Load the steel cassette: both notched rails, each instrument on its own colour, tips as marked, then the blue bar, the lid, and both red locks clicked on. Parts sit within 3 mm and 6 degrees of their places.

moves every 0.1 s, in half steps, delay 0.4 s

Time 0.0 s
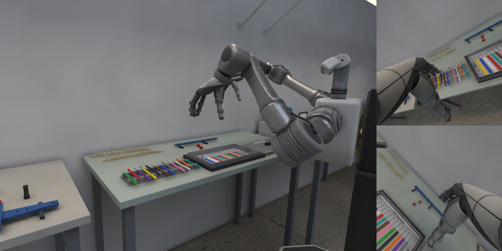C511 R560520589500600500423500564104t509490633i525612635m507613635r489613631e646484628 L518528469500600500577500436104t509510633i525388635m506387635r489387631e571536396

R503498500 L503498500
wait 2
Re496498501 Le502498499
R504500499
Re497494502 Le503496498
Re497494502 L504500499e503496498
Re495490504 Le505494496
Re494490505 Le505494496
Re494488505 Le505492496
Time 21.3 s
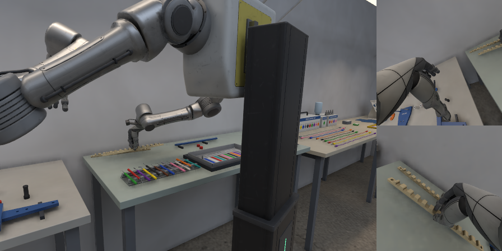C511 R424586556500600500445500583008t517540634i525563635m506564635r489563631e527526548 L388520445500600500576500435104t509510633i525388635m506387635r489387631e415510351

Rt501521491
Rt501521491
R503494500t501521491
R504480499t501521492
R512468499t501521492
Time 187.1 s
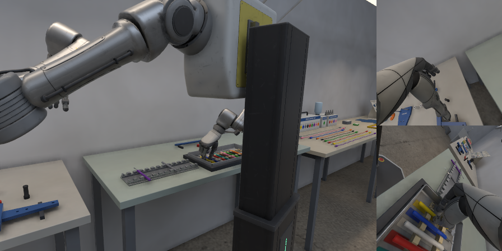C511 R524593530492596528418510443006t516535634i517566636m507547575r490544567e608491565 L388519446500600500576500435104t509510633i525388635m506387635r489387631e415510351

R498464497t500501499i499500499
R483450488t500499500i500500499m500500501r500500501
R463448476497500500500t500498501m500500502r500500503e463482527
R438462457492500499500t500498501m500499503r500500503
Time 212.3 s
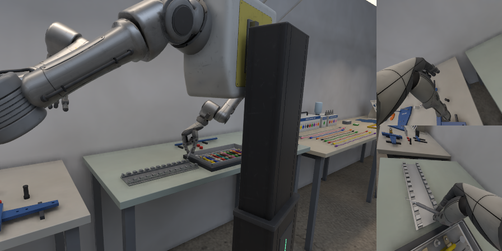C511 R504581526505596473403511522000t517541635i517562636m507548572r490545564e587486576 L388520446500600500576500435104t509510633i525388635m506387635r489387631e415510350

R570500534500556500500e556488468
R570500534500556500500e550486470
R569500532500556500500e543486474
R570502531501556502500t500507498m500500499e535486477
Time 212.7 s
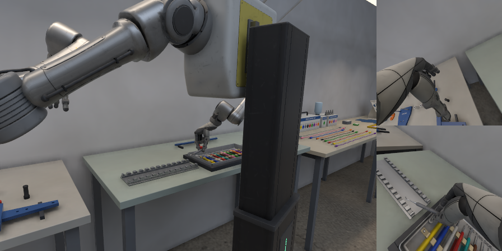C511 R518582533494596473420511559000t517540635i517562636m507548572r490545564e606485568 L388519446500600500576500435104t509510633i525388635m506387635r489387631e415510351

R570502531501556502500t500507498
R569500532500556500500t500507498
R569500532500556500500t500507498
R569500532502556499500t500507498
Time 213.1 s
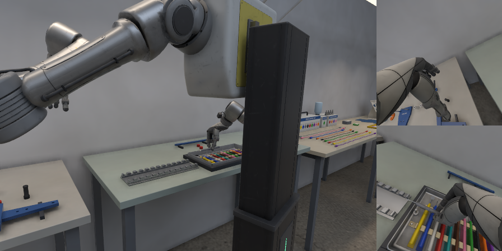C511 R531582541483596478449511586000t517540635i517562636m507548572r490545564e617482562 L388519446500600500576500435104t509510633i525388635m506387635r489387631e415510351

R568500531502556499500t500507498
R568500531500556500500t500507498i501492498e509488493
R567500534500558500500t500507498e514490489
R567502534500558497500t500507498e521498481
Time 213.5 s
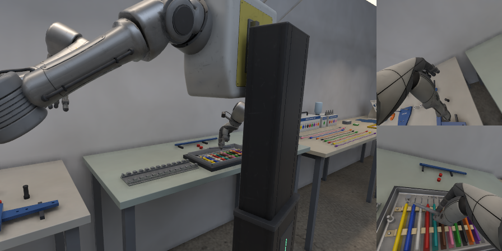C511 R545582549475596486487511599000t517540635i517562636m507548572r490545564e624478558 L388520446500600500576500435104t509510633i525388635m506387635r489387631e415510351

R568502531500556497500t500507498e527502473
R566500529500556500500t500507498e531506465
R566500529500556500500t500507498e543514451
R565502530502556499500t500507498e549528439
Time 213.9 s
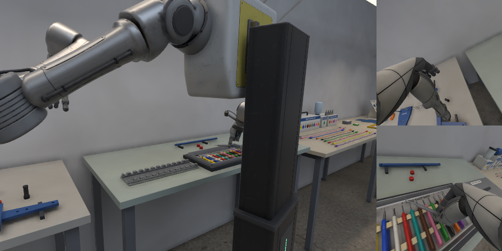C511 R559582557471596497527511596000t517540635i517562636m507548571r490545564e627475555 L388520446500600500576500435104t509510633i525388635m506387635r489387631e415510351

R565506530502554499500t500507498e546538433
R553522525502544499500t500507498e538556432
R536538517502532499500t500507498e527576431
R518544506500518500500t500507498e514580438
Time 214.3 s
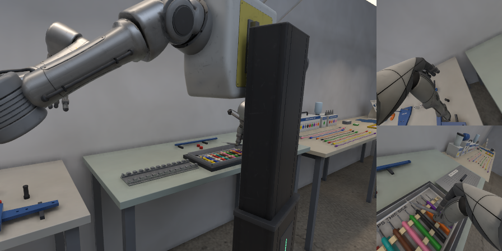C511 R572582564472596508562511578000t517540635i517562636m507548571r490545564e634475548 L388519446500600500576500435104t509510633i525388635m506387635r489387631e415510351

R507538499t500507498e508566448
R500524497t500507498e503546462
Rt500506498i501494498m500500501e502530473
R500502497t500506499
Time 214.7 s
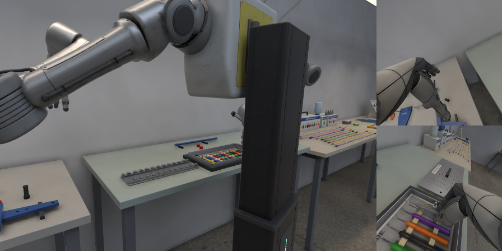C511 R582587570476596516581511558000t517540635i517562636m507548571r490545564e642484535 L388519446500600500576500435104t509510633i525388635m506387635r489387631e415510351

Rt500506498r500500501
Rt500506498m500500501
Rt500506498
Rt500506498
